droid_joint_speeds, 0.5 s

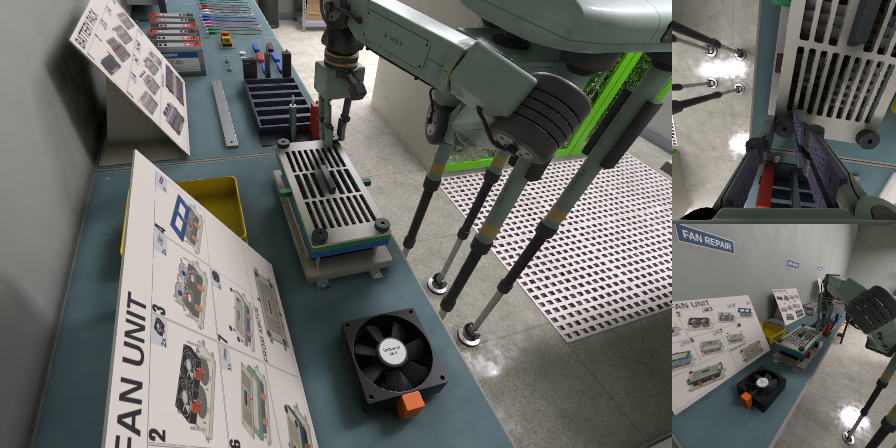R joints -74 116 58 128 50 96 -163, 520 -17 114, 0 0 -100, 99 15 0, 23. Torso joints 567. Base. Camera 768 625 513, -29 -65 -70, -94 31 9

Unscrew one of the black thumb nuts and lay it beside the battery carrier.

[0.21, -0.30, -0.11, 0.00, 0.14, 0.29, 1.97, 0.68, 0.000, 0.000, 0.000, 0.000]
